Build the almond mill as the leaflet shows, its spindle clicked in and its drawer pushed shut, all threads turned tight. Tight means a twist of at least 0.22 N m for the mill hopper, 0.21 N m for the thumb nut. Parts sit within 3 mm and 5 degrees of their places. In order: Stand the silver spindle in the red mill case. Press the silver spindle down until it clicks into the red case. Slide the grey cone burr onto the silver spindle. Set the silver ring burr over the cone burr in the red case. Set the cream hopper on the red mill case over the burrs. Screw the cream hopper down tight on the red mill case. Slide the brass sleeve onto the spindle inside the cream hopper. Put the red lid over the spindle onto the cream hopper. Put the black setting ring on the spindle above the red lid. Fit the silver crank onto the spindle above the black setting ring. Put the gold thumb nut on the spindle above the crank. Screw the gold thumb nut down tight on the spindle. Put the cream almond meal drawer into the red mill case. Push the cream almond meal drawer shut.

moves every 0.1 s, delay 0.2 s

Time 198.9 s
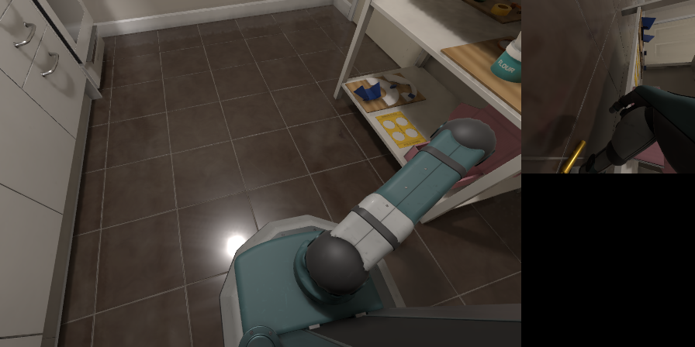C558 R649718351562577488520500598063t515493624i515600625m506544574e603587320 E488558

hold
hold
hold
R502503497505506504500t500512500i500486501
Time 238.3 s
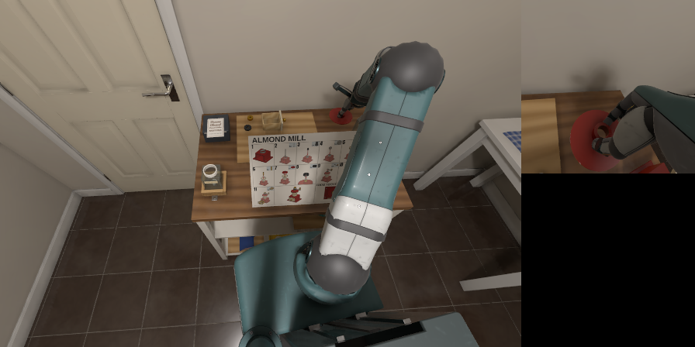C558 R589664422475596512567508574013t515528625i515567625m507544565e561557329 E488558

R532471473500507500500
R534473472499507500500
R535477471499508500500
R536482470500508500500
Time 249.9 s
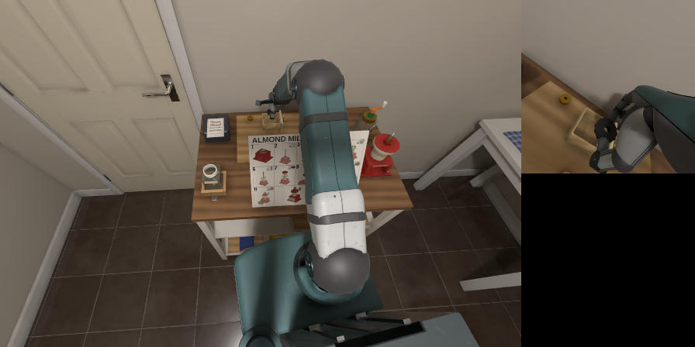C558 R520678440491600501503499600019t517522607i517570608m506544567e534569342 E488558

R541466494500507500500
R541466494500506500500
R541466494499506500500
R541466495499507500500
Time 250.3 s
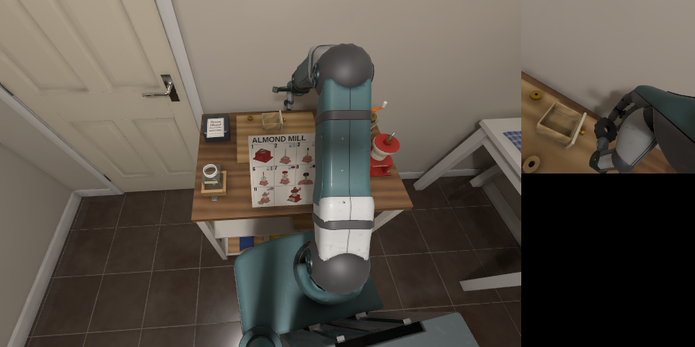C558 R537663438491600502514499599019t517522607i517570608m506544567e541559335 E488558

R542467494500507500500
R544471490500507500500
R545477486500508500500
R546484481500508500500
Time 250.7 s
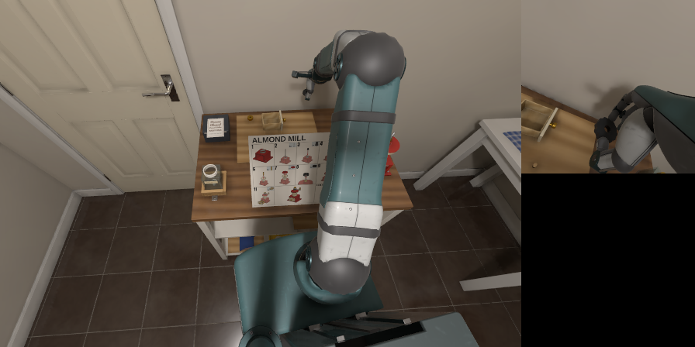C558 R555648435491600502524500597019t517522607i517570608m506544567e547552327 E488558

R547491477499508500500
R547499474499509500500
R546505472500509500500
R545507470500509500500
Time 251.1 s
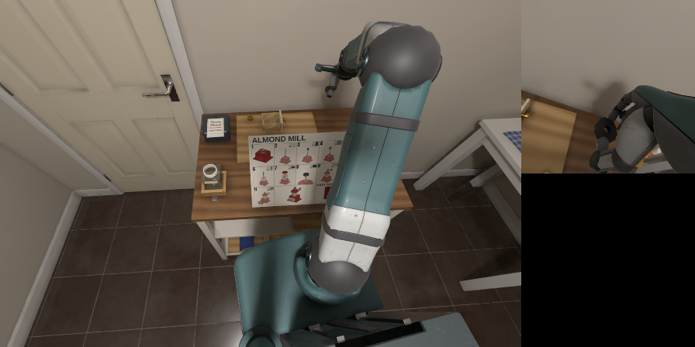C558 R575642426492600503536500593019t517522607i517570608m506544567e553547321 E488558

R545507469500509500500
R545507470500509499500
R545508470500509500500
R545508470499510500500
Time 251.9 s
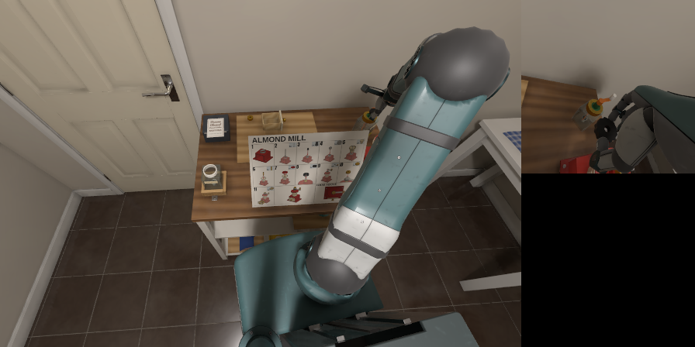C558 R612649400493600506562500579019t517522607i517570608m506544567e565544311 E488558

R528511480500506500500
R520515485500504500500
R514516491500502500500
R507510495500501500500
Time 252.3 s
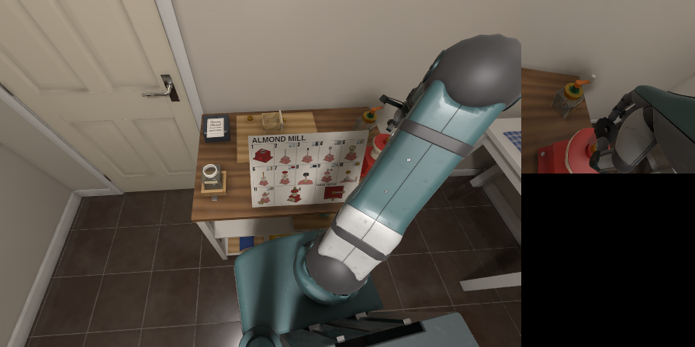C558 R625653392493600506570500572019t517522607i517570608m506544567e570546310 E488558

R503503498t500501500i500496498
R501500499500500500500
hold
R500501500t501503499i501495498
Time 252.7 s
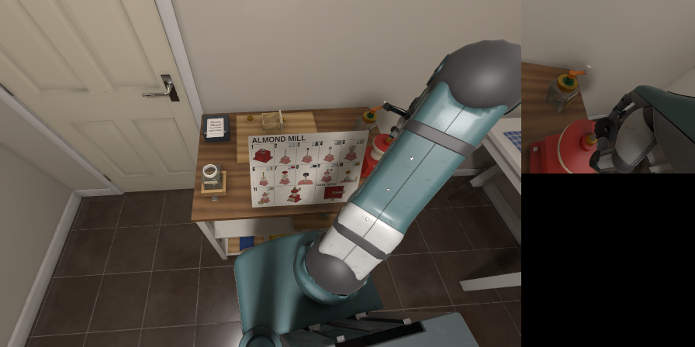C558 R628657390494600506571500571019t517522607i517570608m506544567e572547311 E488558

R500504500501500499500
R500507500
R500508500
R500508501
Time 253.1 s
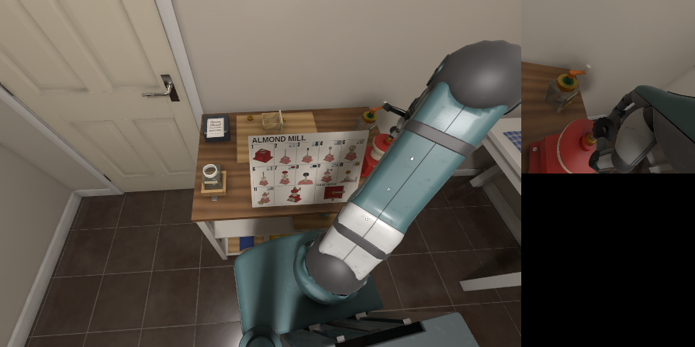C558 R628658390494600507571499571019t518522607i517569607m506544567e572547311 E488558

R500507500
R500507500
R500509500
R500510500
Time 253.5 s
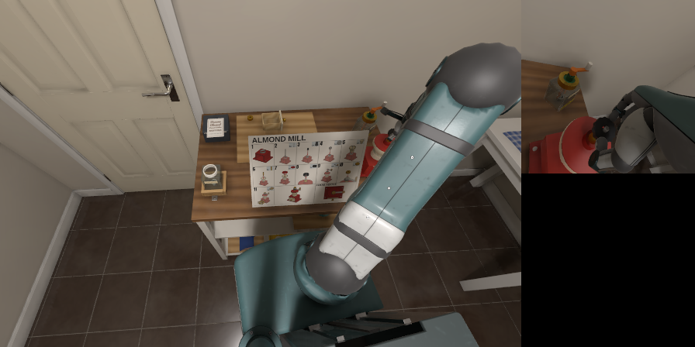C558 R628661390494600507571499571019t518522607i517569607m506544567e574549313 E488558

R500510500
R499509500
R499505500
hold
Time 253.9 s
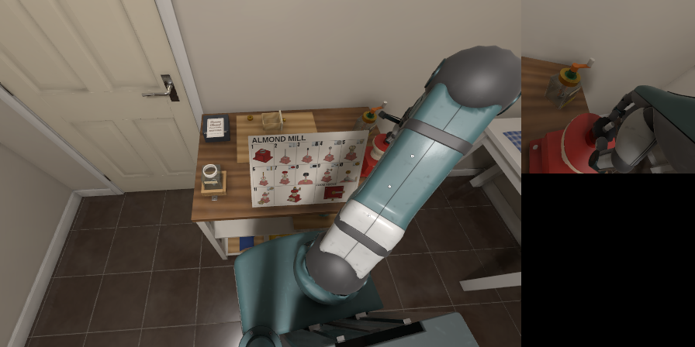C558 R628665390494600507571499571019t518522607i517569607m506544567e575551314 E488558

hold
Rt499502500i500497501m500501500
Rt501497508i499505511m500500501
Rt498486516i497520518m500500503
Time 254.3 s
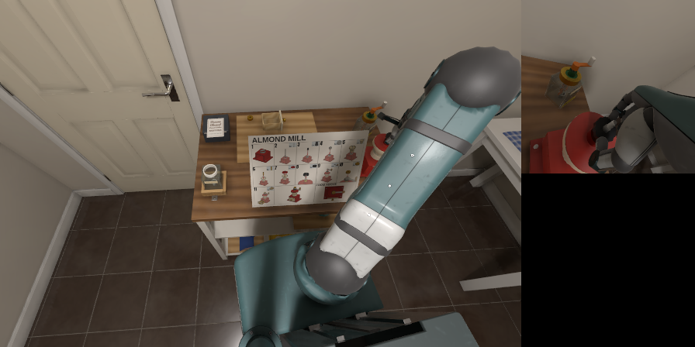C558 R628666390494600507571499571019t518522607i517569608m506544567e575551315 E488558

Rt495474516i497530514m500500506
Rt498473510i500526506m500500506
Rt501478502m500500505
Rt501489499i501505500
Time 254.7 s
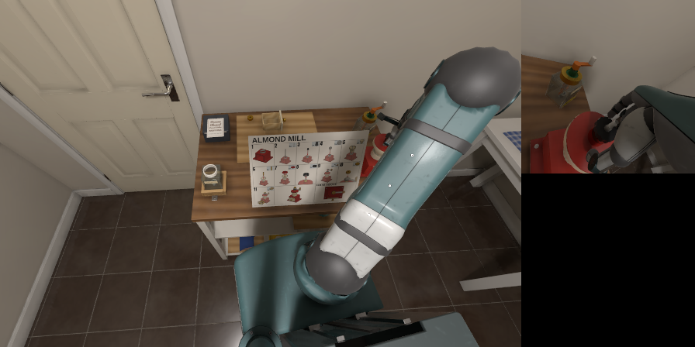C558 R628666390494600507571499571049t515504623i514594625m506544571e575551315 E488558

Rt500495499i501504499
Ri500503499
R500493501t499512501i500489501
R499481502t500514501i500488501
R494473508500498500500t500514501i500487501
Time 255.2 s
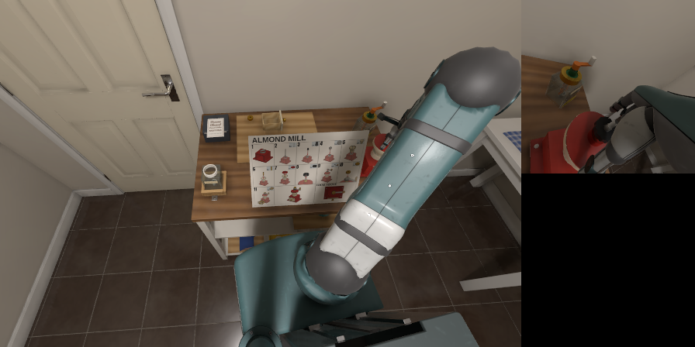C558 R628666390494600507571499571070t516489623i515604624m506544574e575551315 E488558

R486470517499495500500t500511500i500490500
R479475528498493501500t500512500i500489500
R473485537497491501500t500512500i500489500
R469494542496490501500t500511500i500489500
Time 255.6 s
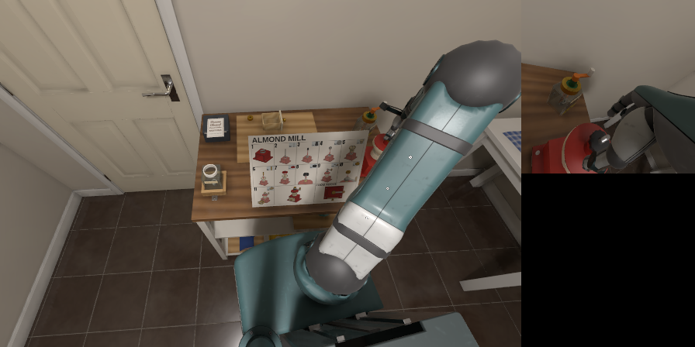C558 R624655395494600506567500574045t515506625i515587626m506544574e570547313 E488558

R467498544495489502500t500510500i500490500
R466500543495490502500t500501500i500497500m500500499
R465501543495490501500t500501500i500497500m499500500
R463505538495490501500i500498500
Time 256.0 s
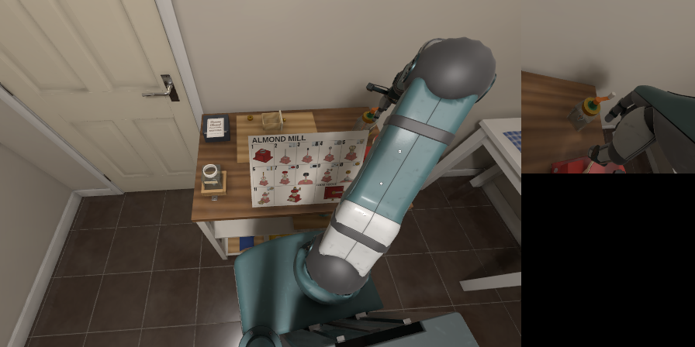C558 R611652413491600498555507583025t515519625i515574626m506544574e567553323 E488558

R458512529495490501500t500504499i500493499m500500499
R456519516495490501500t500503500i500499500m501500500
R456525502494491501500t500504499i500496499m500500499
R458530491494492501500t500501500i500502500m500500501
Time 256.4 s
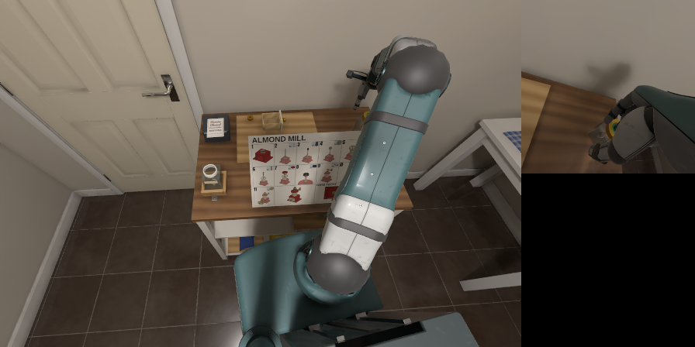C558 R594656427490599488541515590022t515520624i516571625m506543574e562561332 E488558

R461532485495492501500
R462532482495492501500
R462532481494492501500
R463532481495492501500
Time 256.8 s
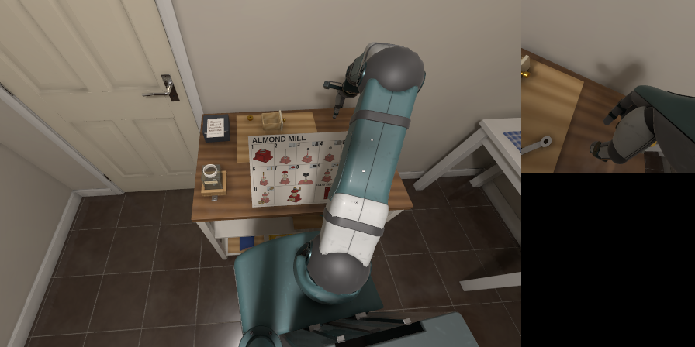C558 R577669422491597478529523593021t516521624i516572625m506543574e556562335 E488558

R464531481495493500500
R465528482496493500500
R468526484497493500500
R472523486497494500500
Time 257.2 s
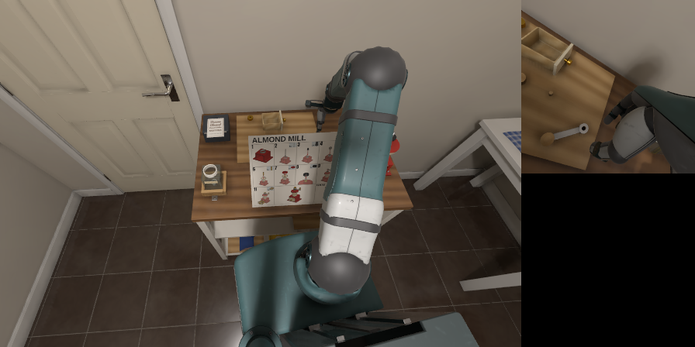C558 R561683413494595470518531594021t516521624i516572625m506543574e551564338 E488558

R476520488498495500500
R483514491499497500500
R492506496
hold
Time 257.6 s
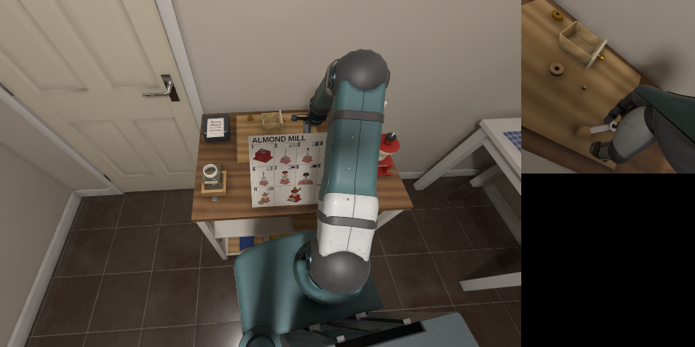C558 R550692407497594466510534594021t516521624i516572625m506543574e546566340 E488558

hold
R499508500
R498516499
R499518499
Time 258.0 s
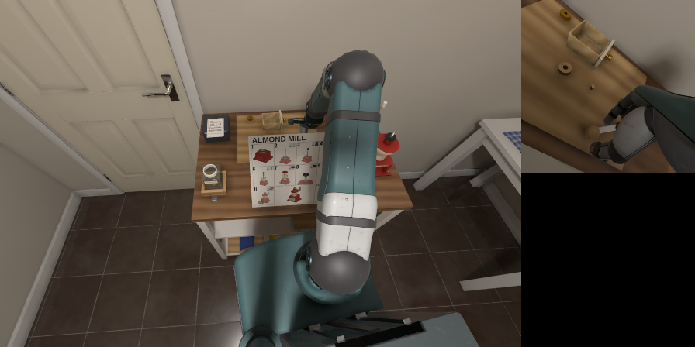C558 R549693407497594466509534594021t516521624i516572625m506543574e546567341 E488558

R500518499
R500515499500500500500
R500511499
R500506500
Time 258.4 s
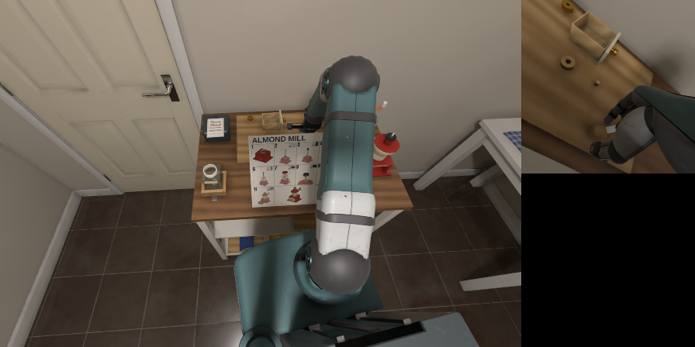C558 R548700407496594466509534594021t516521624i516572625m506543574e546571343 E488558

hold
hold
hold
Rt500505500i500496500
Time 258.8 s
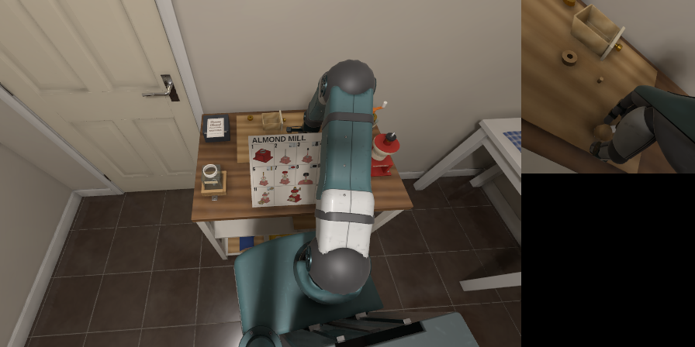C558 R548703406496594466509534594021t516521624i516572625m506543574e546573344 E488558

hold
Ri500496500
Rt499504500i499496500
Rt499503500i499496500
Rt500503500i500495500
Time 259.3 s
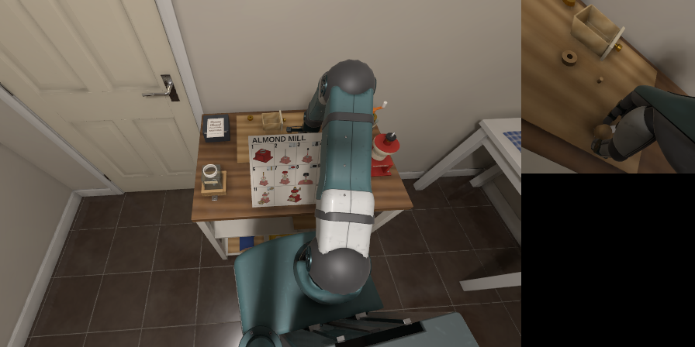C558 R548703406496594466509534594014t516526624i516568625m506543574e546573344 E488558

Rt500504500i500495500
Rt501507498i501492498m500500499
Rt502516495i503485495m500500497
Rt502523492i504478491
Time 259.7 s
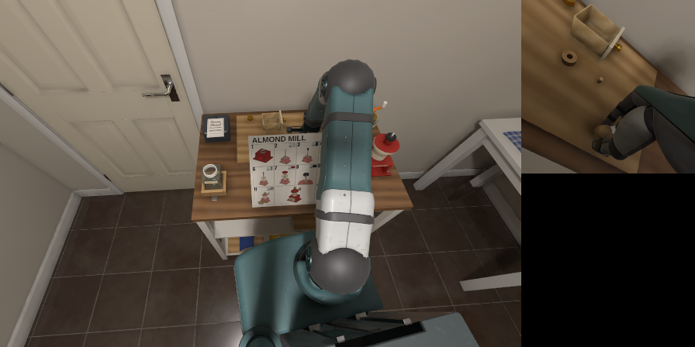C558 R548703406496594466509534594011t515528625i515565626m506543574e546573344 E488558

Rm500500497
Rt502522493i503478492m500500497
Rm500500497
Rm500500497
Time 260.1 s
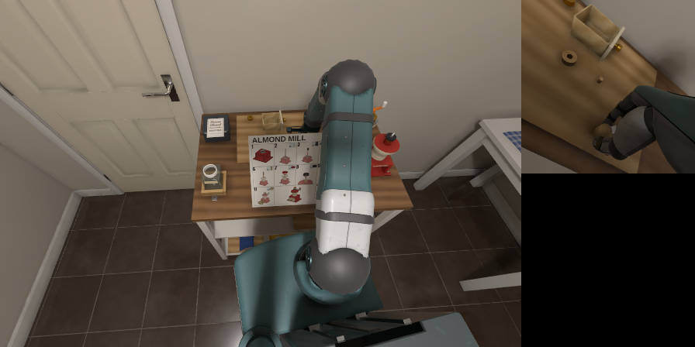C558 R548703406497594466509534594008t515530624i516563625m506544571e546573344 E488558

Rm500500497
R501495500
R502486500m500500497
R506477501500501500500
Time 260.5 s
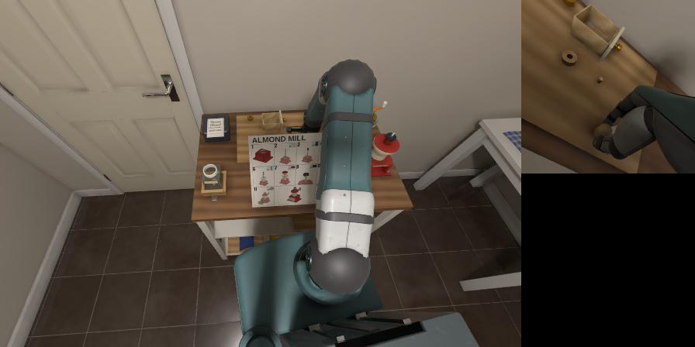C558 R549703406497594466509534594008t515531624i516564625m506544567e546573344 E488558

R511470502500502500500m500500497
R517464503500503500500
R523459504499505500500
R527456504499505500500m500501499
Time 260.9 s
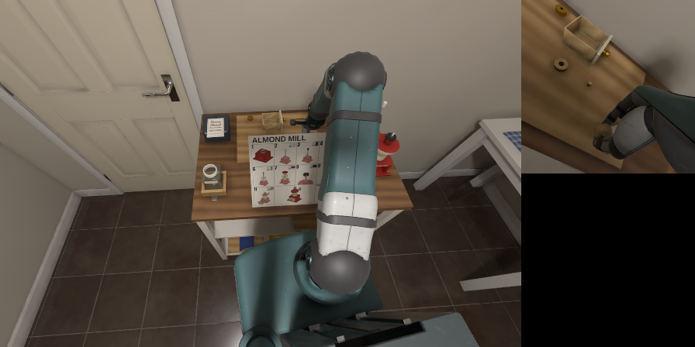C558 R553690407496594467512534593008t515531624i516564625m507544564e548565339 E488558

R529455504500505500500
R530455505500506500500
R530455505500506500500
R530456504500505500500
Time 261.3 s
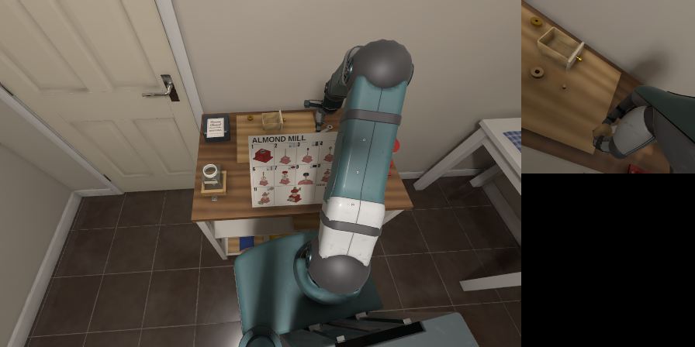C558 R563673409493594467519534592008t515531624i516564625m507545563e551558333 E488558

R530456503499505500500
R532457501500506500500
R535460495500506500500
R537467486500507500500
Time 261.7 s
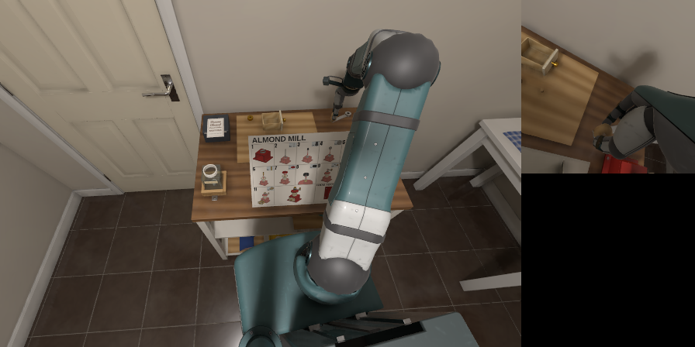C558 R578651410490594468528534590008t515531624i516564625m507545563e556552325 E488558

R539477476500509500500
R539487469500509500500
R536495465499509500500
R532501466499508500500
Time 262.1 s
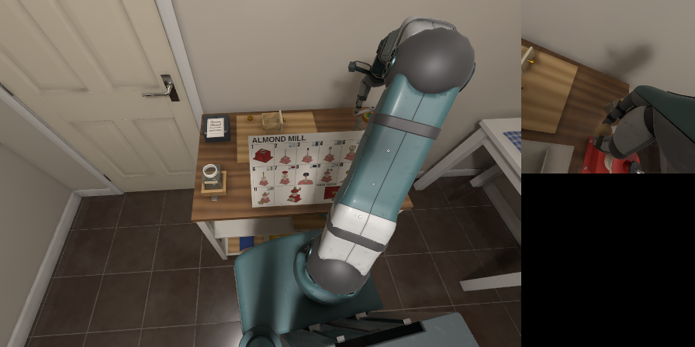C558 R592641403486594469538534586008t515531624i516564625m507545563e559548319 E488558

R528504471500507500500
R522509477500506500500
R516514484500504500500
R509513491500502500500
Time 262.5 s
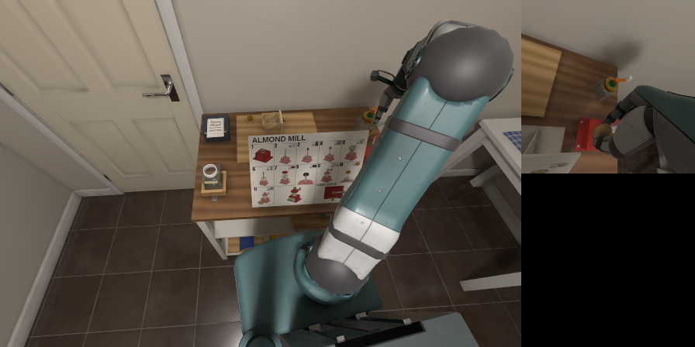C558 R605643389482594471548534581008t515531624i516564625m507545563e564544311 E488558

R504506496
hold
hold
hold
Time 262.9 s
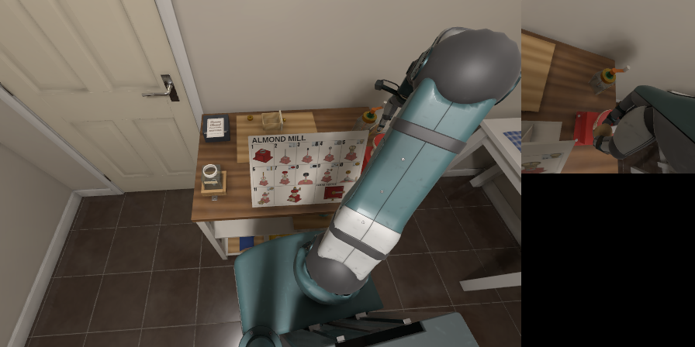C558 R608646386482594471550534580008t515531624i516564625m507545563e565544311 E488558

R500501500503502499500
R499502500505504498500
R499503499506504498500
R499503499506503498500
R500503500504502498500
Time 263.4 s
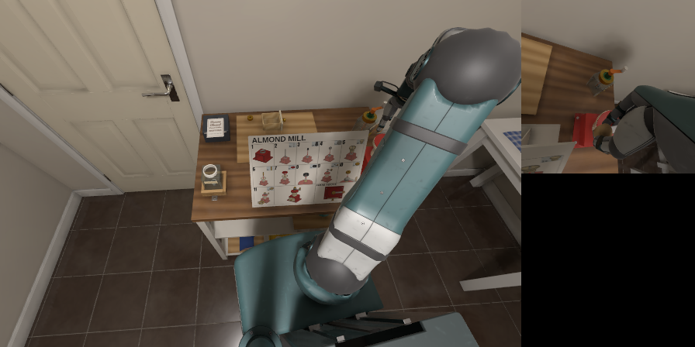C558 R608646387482595475553531579008t515531624i516564625m507545563e564543310 E488558

R500504500
R500506500
R500507500
R500507500
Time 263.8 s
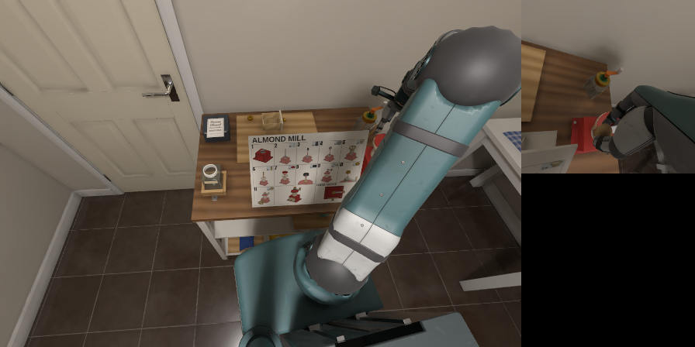C558 R608648387484597481556525579008t516531624i516564625m507545563e564542309 E488558

R500506500
R500506500
R500506500
R500506500
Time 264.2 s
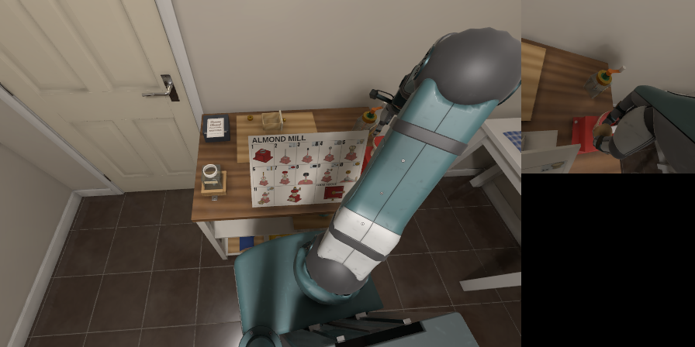C558 R608651387484597481556525579008t516531624i516564625m507545563e564543310 E488558

R500506500
R500506500
R500506500
hold
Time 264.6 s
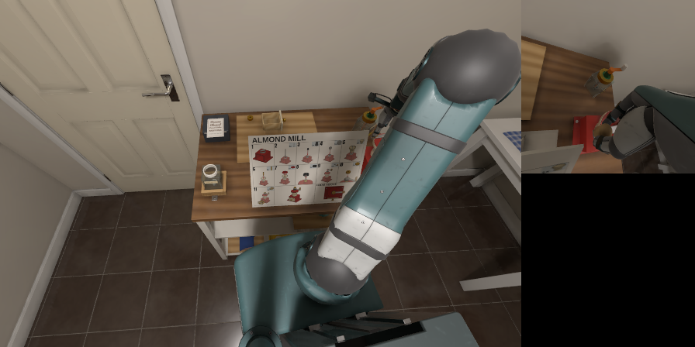C558 R608654387484597481556525579008t516531624i516564625m507545563e565544311 E488558

hold
hold
R500500505502509503500t502516495i503482494
R501500512505519506500t502512496i502485495
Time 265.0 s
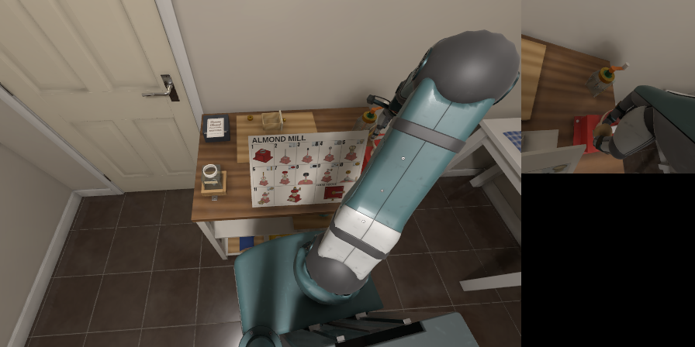C558 R608656387484597481556525579008t516531624i516564625m507545563e566545312 E488558

R503500518510529509500t501510497i501487496
R505501520514536511500t501508498i501489497
R508501519517537511500t500508498i501490497
R509501516518533510500t500507499i501491498
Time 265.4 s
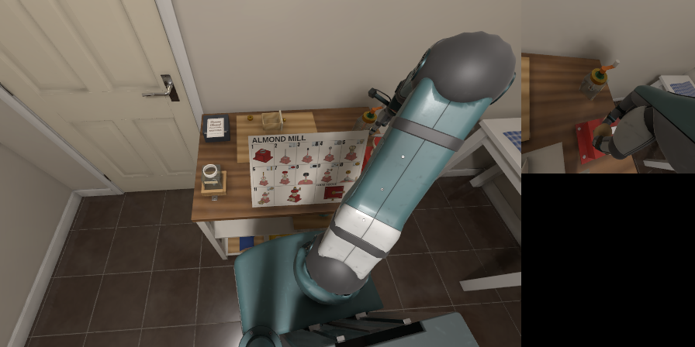C558 R608656393470595500577524559009t516530624i515564625m507545563e567546314 E488558

R509501512519529508500t499507499i501492498
R509501509520525506500t499506498i501493498
R508502506520521504500i501494498
R507503504520517503500t500506498
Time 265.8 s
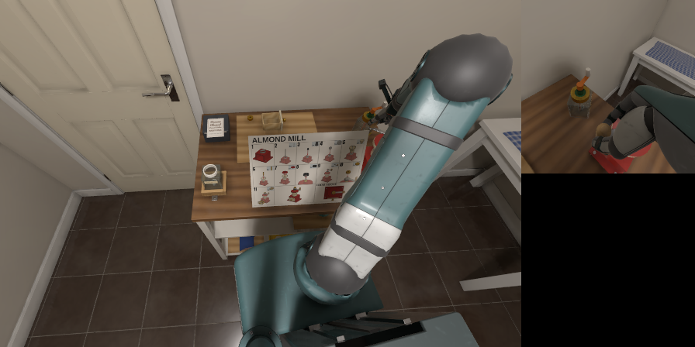C558 R611656401466587536593525528010t516529625i515564625m507545563e567547314 E488558

R506503503520514503500i501495499
R506502502519512502500
R504502501516509501500m500500501
R503502500511506501500
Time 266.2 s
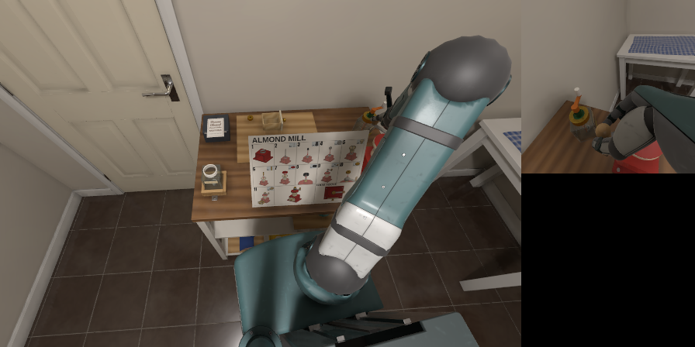C558 R615656405477566571597525508010t516529624i515563625m507545563e569549316 E488558

hold
R500501499502501500500i500496499
R500500499
hold
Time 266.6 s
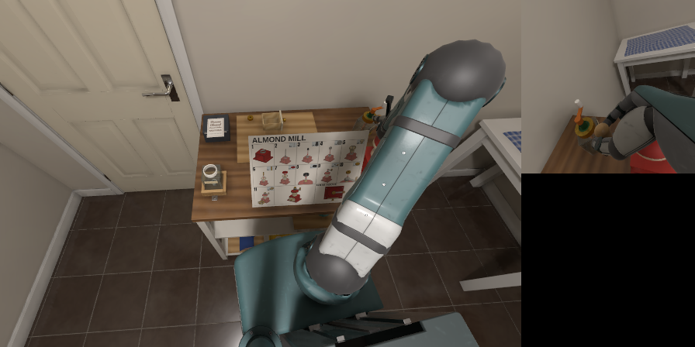C558 R616656405482556581597525505010t516528624i516562625m507545564e570550317 E488558

Rt499505499i500497499
R500500500t500502500i500499500
Rt500499500i500501500
Rt500497500i500503500
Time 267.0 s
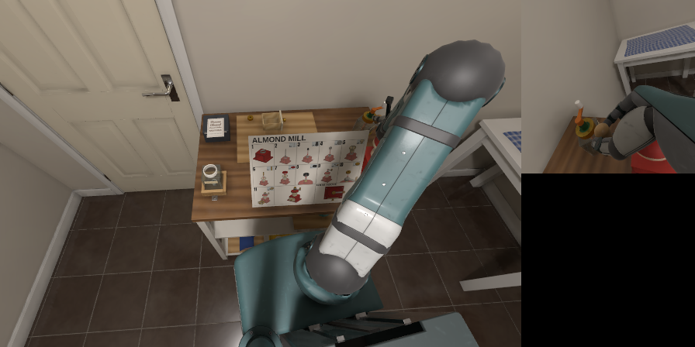C558 R616656405482555582597525504011t516528624i515563625m507545564e570550317 E488558

Rt500495500i500505500
Rt500493499i500508500m500501503
Rt500496500m500500504
Rm500500506
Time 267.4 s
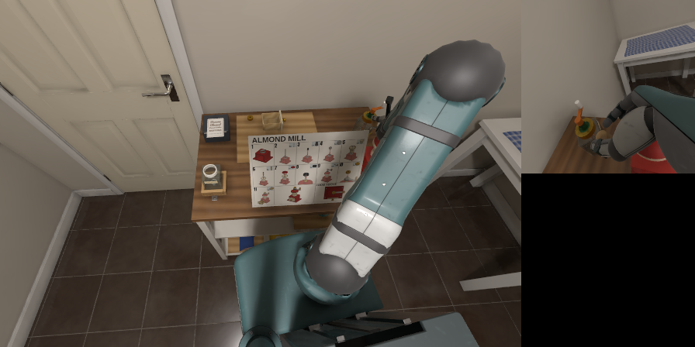C558 R616656405482555582597525505016t516524625i515566625m507545564e570550317 E488558

Rm500500506
Rm500499505
R500498500m500499504
R500494500m500500502
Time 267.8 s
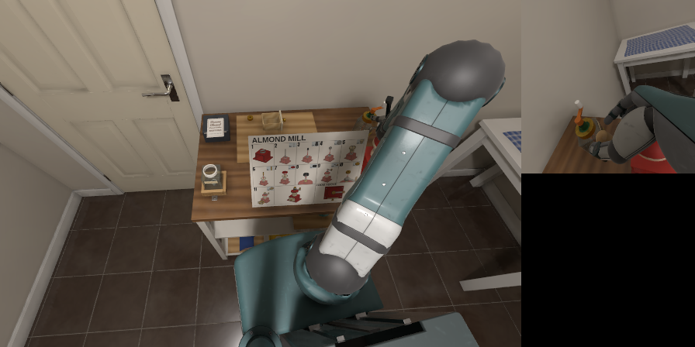C558 R616656405482555581597525505022t516521624i515572625m507545571e570550317 E488558

R500490500m500500502
R500485500
R500482500
R500487500
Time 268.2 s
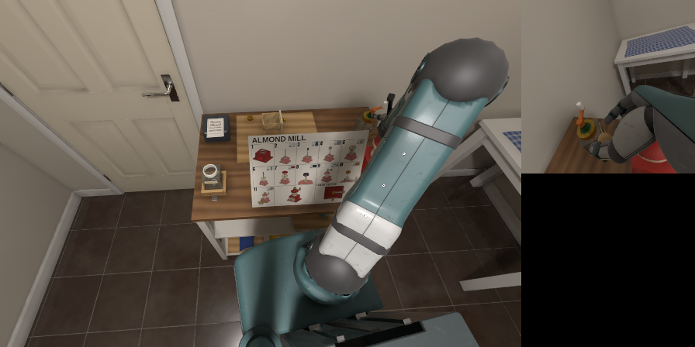C558 R616652405482555581597525505022t516521624i515572625m507544574e569548315 E488558

R500495500
hold
hold
R496500498495495496500t500506500i500495500
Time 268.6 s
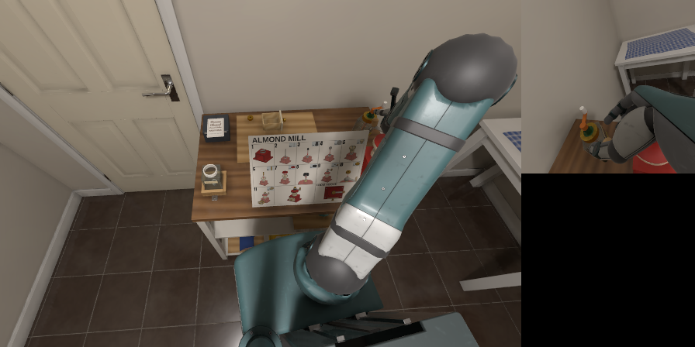C558 R616649405482555581597525505022t516521624i515572625m507544574e567546313 E488558

R492500496491491492500t499512500i500489500
R491499495490489491500t499512500
R492498496490489490500t500503499i500497499
R493499497490488491500t501514496i502487496m500500498
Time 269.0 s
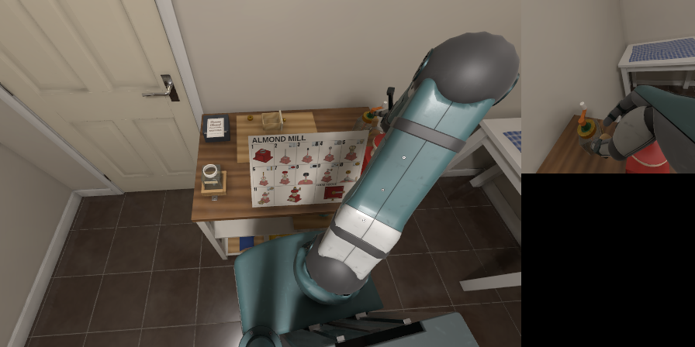C558 R614649404479565573598517513009t515530625i515563625m507544574e566545312 E488558

R493499498490488491500t501504499i501496499m499500500
R494498499490488491500t501517495i502485495m500500498
R494498498491488491500t503523490i504479490m500500497
R494499498491488492500t499496502i499504503m500500501
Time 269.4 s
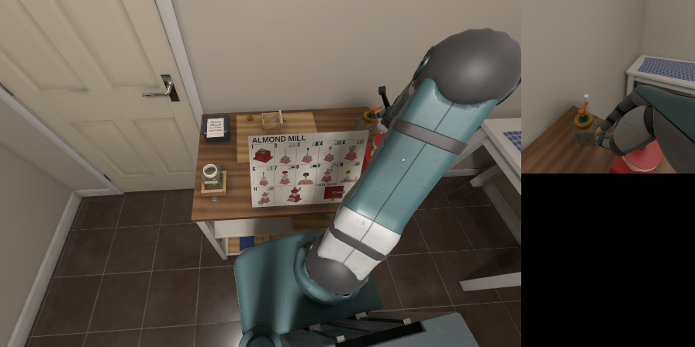C558 R611649402478578558596506529000t516539622i517555623m506544573e564543310 E488558

R494501499491488492500t500494502i499506503m500499500
R495502499491488492500t499492502i499507503m500500503
R496503499491487492500i499504501
R497504500491487492500
